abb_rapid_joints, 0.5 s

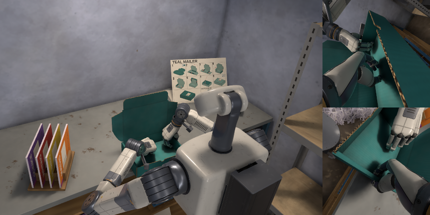R joints 40 31 -38 99 54 -96 -44, 532 -188 871, 9 -39 -92, 15 91 -38, 6, tips 17 38 123, 23 58 124, 8 59 125, -11 44 61, -21 41 52. L joints 37 26 -54 104 45 -50 -42, 542 -21 863, 54 -10 -83, -1 99 -12, 22, tips 16 -28 124, 23 -66 125, 7 -65 125, -10 -40 66, -22 -39 60. Torso joints 701. Base. Camera -474 625 1923, 69 -49 -54, -53 -84 8
T_ROB_R: MoveAbsJ [40.2,31.2,-37.5,98.7,54.2,-95.6,-44.1], vmax, fine, tool0;
T_ROB_R: g_MoveTo 5.8;
T_ROB_R: Set_thumb [16.7,37.5,122.9];
T_ROB_R: Set_index [22.7,57.5,124.5];
T_ROB_R: Set_middle [7.7,59.1,125.1];
T_ROB_R: Set_ring [-10.7,43.9,60.5];
T_ROB_R: Set_little [-21.4,40.6,52.2];
T_ROB_L: MoveAbsJ [36.9,25.8,-54.4,103.9,45.5,-50.3,-42.0], vmax, fine, tool0;
T_ROB_L: g_MoveTo 21.7;
T_ROB_L: Set_thumb [15.6,-28.4,124.1];
T_ROB_L: Set_index [23.4,-65.7,125.3];
T_ROB_L: Set_middle [6.6,-64.5,124.9];
T_ROB_L: Set_ring [-9.8,-40.2,65.8];
T_ROB_L: Set_little [-21.5,-39.2,59.6];
Set_torso [701.0];
Set_base [0.0,0.0,0.0];

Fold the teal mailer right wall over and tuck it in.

T_ROB_R: MoveAbsJ [41.3,31.3,-37.4,98.4,54.2,-96.8,-43.8], vmax, fine, tool0;
T_ROB_R: g_MoveTo 0.0;
T_ROB_R: Set_thumb [19.3,71.1,104.8];
T_ROB_R: Set_index [19.9,38.7,115.5];
T_ROB_R: Set_middle [4.6,37.3,112.2];
T_ROB_R: Set_ring [-10.4,44.0,58.3];
T_ROB_R: Set_little [-21.2,40.9,51.1];
T_ROB_L: MoveAbsJ [36.7,25.6,-55.3,101.9,44.8,-50.6,-42.6], vmax, fine, tool0;
T_ROB_L: g_MoveTo 21.2;
T_ROB_L: Set_thumb [14.6,-28.5,124.1];
T_ROB_L: Set_index [26.3,-65.0,126.5];
T_ROB_L: Set_middle [6.6,-64.7,124.9];
T_ROB_L: Set_ring [-9.8,-40.2,65.4];
T_ROB_L: Set_little [-21.1,-39.3,59.3];
